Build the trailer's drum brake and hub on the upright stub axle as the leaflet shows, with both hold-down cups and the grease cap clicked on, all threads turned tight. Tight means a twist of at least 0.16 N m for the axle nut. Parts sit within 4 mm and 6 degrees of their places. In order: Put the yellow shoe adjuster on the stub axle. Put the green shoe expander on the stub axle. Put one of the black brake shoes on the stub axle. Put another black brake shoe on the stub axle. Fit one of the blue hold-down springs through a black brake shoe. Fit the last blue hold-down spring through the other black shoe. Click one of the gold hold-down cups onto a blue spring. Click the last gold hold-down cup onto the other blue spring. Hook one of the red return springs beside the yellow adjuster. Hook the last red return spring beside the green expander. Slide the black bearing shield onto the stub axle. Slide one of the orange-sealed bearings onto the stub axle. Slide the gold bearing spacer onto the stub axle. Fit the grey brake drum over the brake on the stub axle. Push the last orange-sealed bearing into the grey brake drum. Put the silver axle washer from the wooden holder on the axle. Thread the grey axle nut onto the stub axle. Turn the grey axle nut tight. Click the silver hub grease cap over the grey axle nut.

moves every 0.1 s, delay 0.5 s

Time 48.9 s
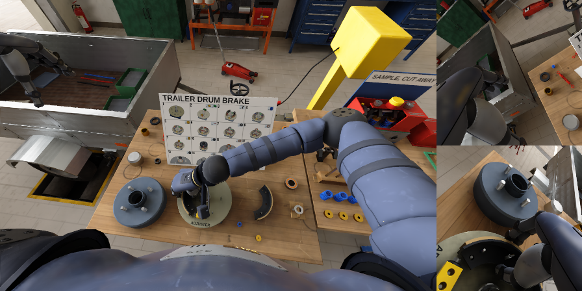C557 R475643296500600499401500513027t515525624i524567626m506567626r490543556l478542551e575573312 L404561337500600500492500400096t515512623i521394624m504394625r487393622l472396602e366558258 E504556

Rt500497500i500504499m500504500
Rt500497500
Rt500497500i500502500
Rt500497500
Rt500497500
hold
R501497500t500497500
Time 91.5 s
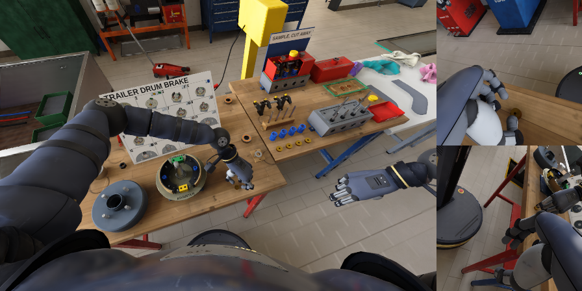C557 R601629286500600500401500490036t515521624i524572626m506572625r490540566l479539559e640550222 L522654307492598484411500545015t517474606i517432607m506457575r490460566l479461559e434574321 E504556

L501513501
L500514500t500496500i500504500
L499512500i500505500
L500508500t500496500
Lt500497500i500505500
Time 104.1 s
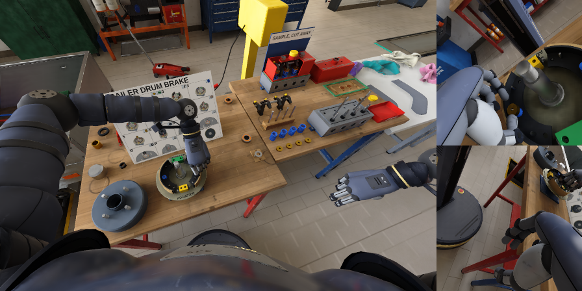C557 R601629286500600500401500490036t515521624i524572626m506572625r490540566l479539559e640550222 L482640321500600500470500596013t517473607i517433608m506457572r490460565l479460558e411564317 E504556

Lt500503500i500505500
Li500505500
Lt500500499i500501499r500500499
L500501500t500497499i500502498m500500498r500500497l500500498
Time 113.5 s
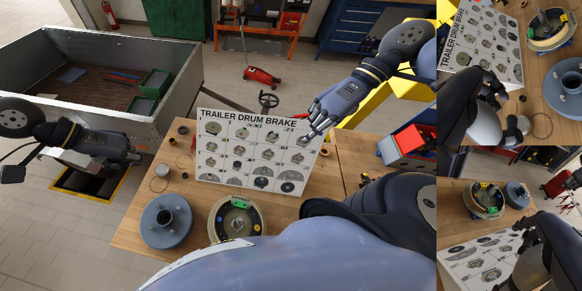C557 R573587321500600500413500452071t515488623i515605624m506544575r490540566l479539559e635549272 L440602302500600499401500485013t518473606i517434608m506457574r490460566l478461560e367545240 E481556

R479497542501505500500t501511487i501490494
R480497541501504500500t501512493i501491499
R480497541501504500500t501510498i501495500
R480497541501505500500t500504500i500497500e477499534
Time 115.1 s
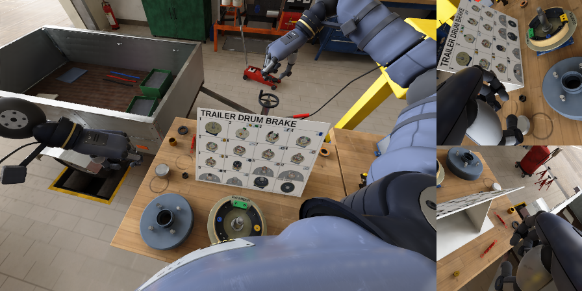C557 R549581371500600500404500471015t517525606i517568608m506544574r490540566l479539559e611550316 L440602302500600499401500485013t518473606i517434608m506457574r490460566l478461560e367545240 E481556

Re501486498
Re501484497
Re500483497
Re499484498
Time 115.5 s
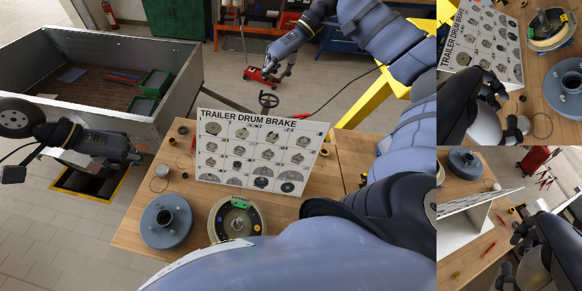C557 R549581370500600500404500471015t517526607i517568608m506544575r490540566l479539559e611549316 L440602302500600499401500485013t518473606i517434608m506457574r490460566l478461560e367545240 E481556

Re499485498
Re499484497
Re498483497
Re497484498
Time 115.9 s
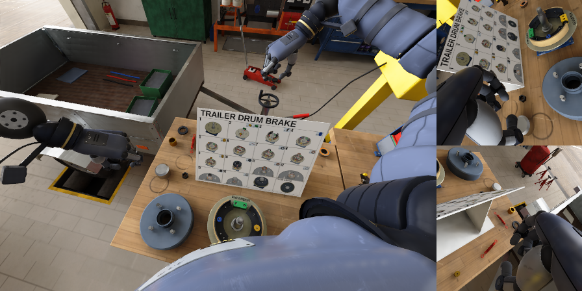C557 R549581370500600500404500471015t517526607i517568608m506544575r490541566l479539559e612542315 L440602302500600499401500485013t518473606i517434608m506457574r490460566l478461560e367545240 E481556

Re496483498
Re495482498
Re494481498
Re494482498
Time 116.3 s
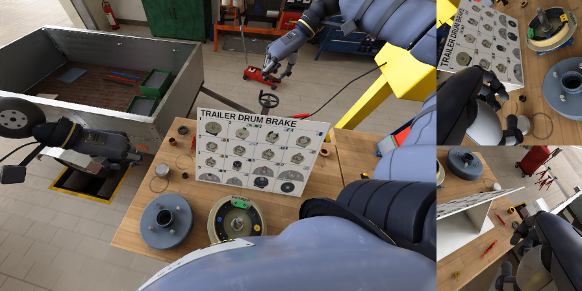C557 R550581370500600500404500471015t517526607i517568608m506544575r490541566l479539559e611535314 L440602302500600500401500485013t518473606i517434608m506457574r490460566l478461560e367545240 E481556

hold
hold
hold
R500508500
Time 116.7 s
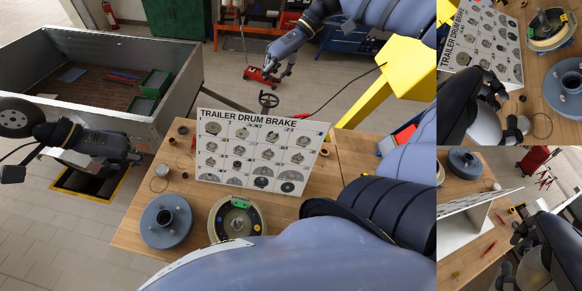C557 R549581370500600500404500471015t517526607i517568608m506544575r490541566l479539559e610527313 L440602302500600499401500485013t518473606i517434608m506457574r490460566l478461560e367545240 E481556

R500518500e503512502
R500526500e505520503
R501530500e506523503
R501532500e505523503
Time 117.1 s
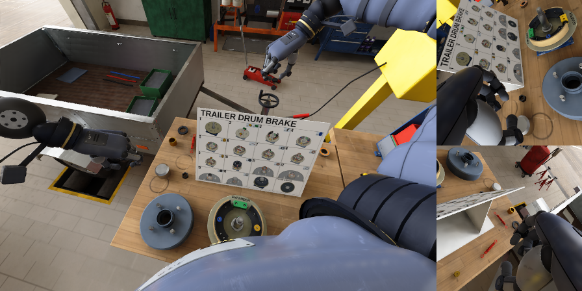C557 R549581370500600500404500471015t517526607i517568608m506544575r490541566l479539559e608523313 L440602302500600499401500485013t518473606i517434608m506457574r490460566l478461560e367545240 E481556

R500532500e504523503
R500532500e503523503
R500532499e502522503
R500532500e501519502
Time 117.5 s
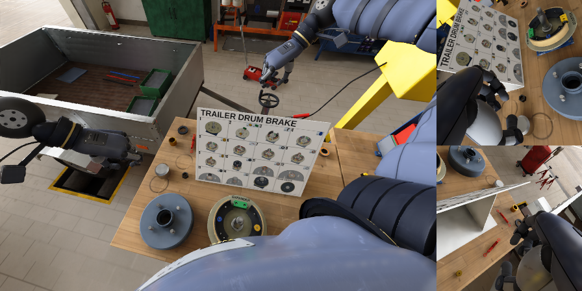C557 R549589370500600500404500471015t517526607i517568608m506544575r490541566l479539559e609527314 L440602302500600500401500485013t518473606i517434608m506457574r490460566l478461560e367545240 E481556

R500532500
R500532500
R500532500
R500532500
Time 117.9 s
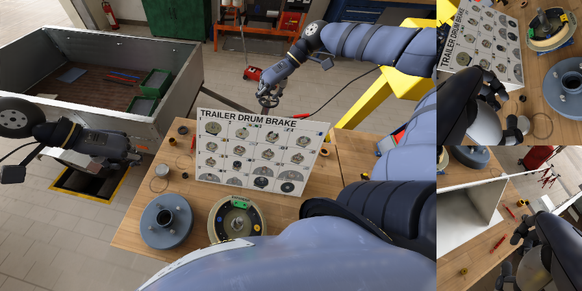C557 R550604370500600500404500471015t517526607i517568608m506544575r490541566l479539559e611538315 L440602302500600500401500485013t518473606i517434608m506457574r490460566l478461560e367545240 E481556

R500532499
R500532500
R500532500
R500532500
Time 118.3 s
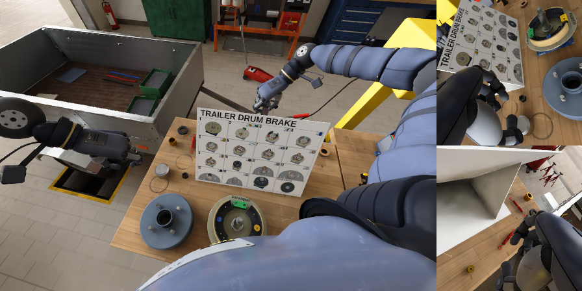C557 R550618370500600500404500471015t517526607i517568608m506544575r490541566l479539559e610545317 L440602302500600500401500485013t518473606i517434608m506457574r490460566l478461560e367545240 E481556

R500532499
R500532500
R500531500
R500527500
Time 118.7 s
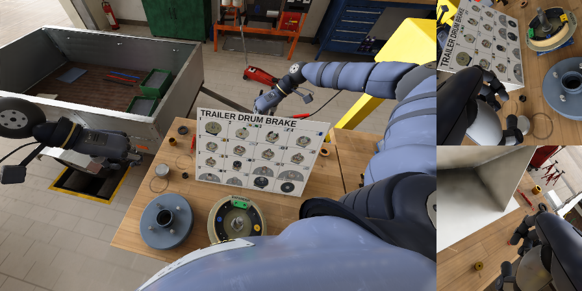C557 R549633370500600500404500471015t517526607i517568608m506544575r490541566l479539559e608551319 L440602302500600500401500485013t518473606i517434608m506457574r490460566l478461560e367545240 E481556

R500520500
R500511499
hold
hold
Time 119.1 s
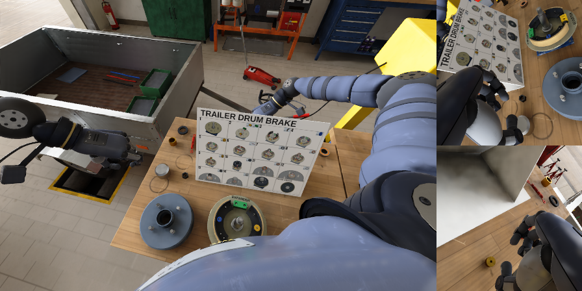C557 R550647370500600500404500471015t517526607i517568608m506544575r490541566l479539559e604558322 L440602302500600500401500485013t518473606i517434608m506457574r490460566l478461560e367545240 E481556

R500499500
hold
hold
R500505501
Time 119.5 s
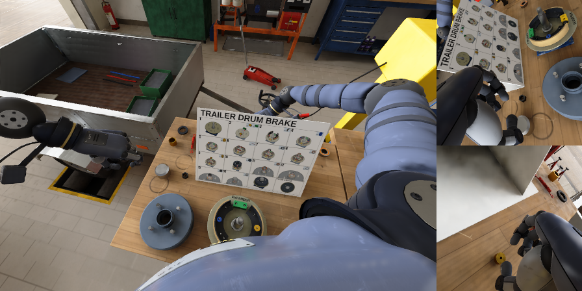C557 R550654370500600500404500471015t517526607i517568608m506544575r490541566l479539559e602563323 L440602302500600499401500485013t518473606i517434608m506457574r490460566l478461560e367545240 E481556

R501510501
R501513500
R500514500t500504500i500496500
R499512500t500505500i500495500
R500508500
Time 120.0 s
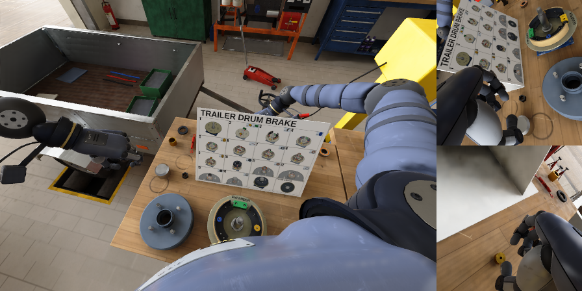C557 R550654370500600500404500471015t517526607i517568608m506544575r490541566l479539559e602563323 L440602302500600499401500485013t518473606i517434608m506457574r490460566l478461560e367545240 E481556

Ri501495500
R500501500i501495501
Rt500501500
Rt501498500i499500500
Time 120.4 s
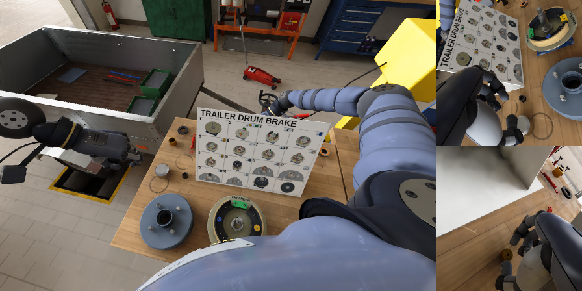C557 R550660370500600500404500471013t517527607i517567608m506544575r490541566l479539559e600566324 L440602302500600499401500485013t518473606i517434608m506457574r490460566l478461560e367545240 E481556

Rt501501498i500499498m500500499r500500499l500500499
Rt501504497i501497497m500500497r500500497l500500497
Rt500506498i501495498
R500496500m500500497r500500497
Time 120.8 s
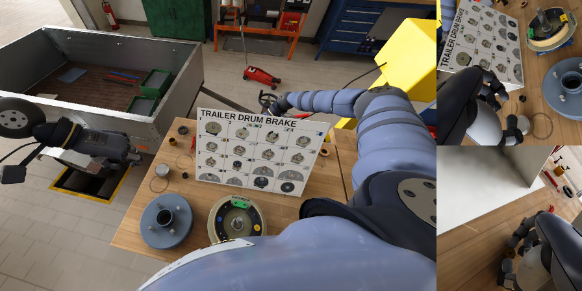C556 R550661371500600500404500471007t517530607i518561608m506544575r490541566l479539559e599568324 L440602302500600500401500485013t518473606i517434608m506457574r490460566l478461560e367545240 E481556

R500490500i500494499m500500497r500500497l501501498
R500483500t501505498m500500497l501501498
R500477500i501494498m500500497r500500497l501501498
R500470500i501493497m500500497r500500497l500500498e510482496
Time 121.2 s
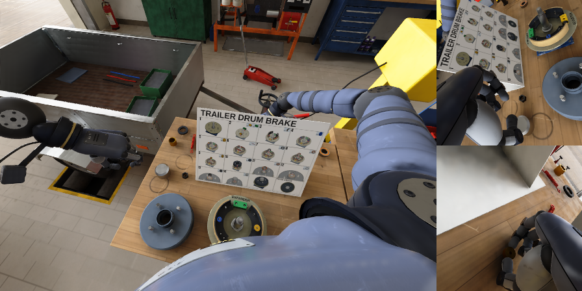C557 R550662371500600500404500471006t518531605i519561606m506544573r490540564l479539558e599568324 L440602302500600499401500485013t518473606i517434608m506457574r490460566l478461560e367545240 E481556

R500464500e511478495
R500461499t500505498m500500497r500501497l500500498
R500461499
R500461500m500500497l500501498
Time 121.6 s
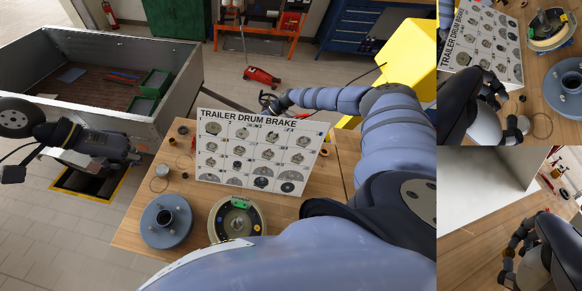C557 R550656371500600500404500471005t517532606i518560608m506544569r490540561l479540555e601566323 L440602302500600499401500485013t518473606i517434608m506457574r490460566l478461560e367545240 E481556

R500460500m500501498r499501499
R500460500e508484495
R500461500e505484495
R500461500m500501499r500501499l500501499e505487495
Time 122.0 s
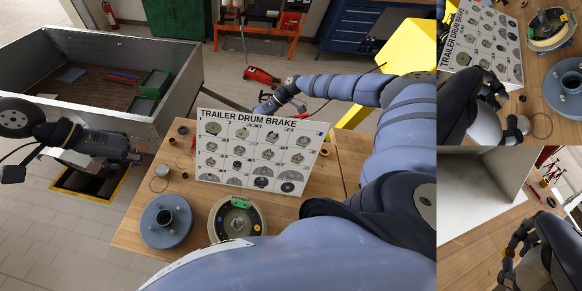C557 R550640371500600500404500471005t518532606i518560608m506544566r491541558l479540553e605557321 L440602302500600499401500485013t518473606i517434608m506457574r490460566l478461560e367545240 E481556

R500461500e504489496
R500460500e503486496
R500461500
R500461500
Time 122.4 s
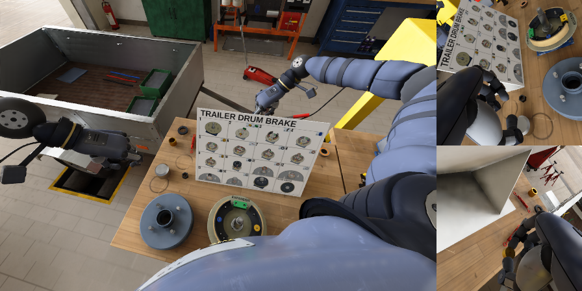C557 R550623371500600500404500471005t517532606i518560608m506545563r490542557l478541551e610551318 L440602302500600499401500485013t518473606i517434608m506457574r490460566l478461560e367546240 E481556

R500461500
R500462500
R499463500
R499470500
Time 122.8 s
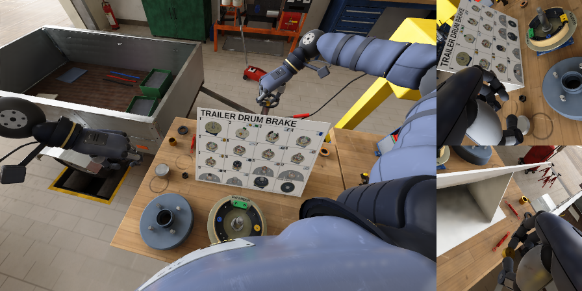C557 R550605371500600500404500471006t517532606i518560608m506545563r490543556l478542551e612544315 L440602302500600499401500485013t518473606i517434608m506457574r490460566l478461560e367545240 E481556

R500479500e498491500
R500490500
R500497500
hold
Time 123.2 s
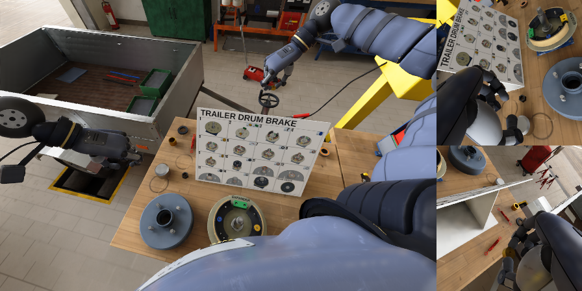C557 R550588371500600500404500471006t517532606i518560608m506545563r490543556l478542551e612540314 L440602302500600499401500485013t518473606i517434608m506457574r490460566l478461560e367545240 E481556

hold
R500495500 L504501505501501500500t500499500i501502499
R499491498500499500500 L507504512502502500500t500497500i501503499m500500498r500499498l501500498
R496493491500495500500 L512514521503503500500t500499500i500501499m500499500r500499500l501500500
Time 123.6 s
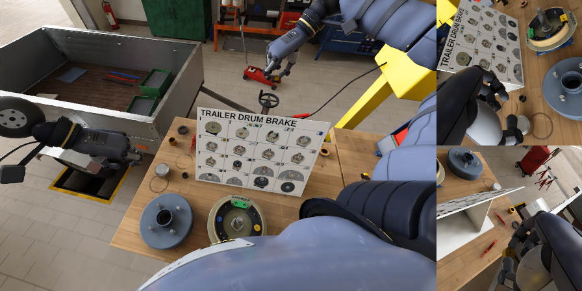C557 R550580371500600500404500471006t517532606i518560608m506545563r490543556l478542551e612537314 L440602302500600499401500485013t518473606i517434608m506457574r490460566l478461560e367545240 E481556

R492500482500490500500 L517523528503504501500t500498499i500502499m500500498r500500498l500500499
R487508471500487500500 L519529532503503501500t499500500i500501500m500500501r500500501l500500501e513508536
R482515462500487500500 L519531533504503500500t500498500i500502500m500500499r500500499l500500499e516511537
R480519457500488500500e504502497 L519531533504503500500i500502500m500500497r500500497l500499498e518515535
R480520455499488500500e506504495 L519531532504503500500t500500501i499499501m500500501r500500501l500500501e520517534
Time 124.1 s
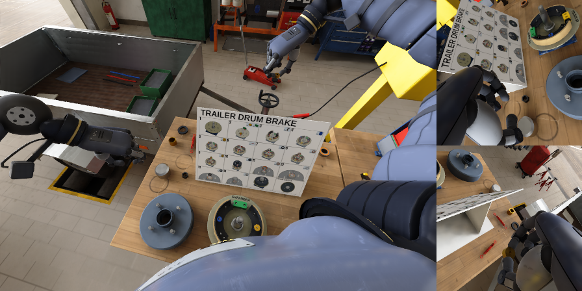C556 R549578370500600500405500470006t517532606i518560608m506545563r490543556l478542551e612536315 L442603306500600502401500486010t518472606i518436607m506457573r490460565l479461559e368546243 E481556

R480521456499489500500 L519532533504503500500i500498501
R480523457500489500500 L519532533504503501500m500500502r500500502l500500502
R480524458500489501500 L520531534504503501500m500500501r500500501
R480524458499489501500 L520531533504504500500
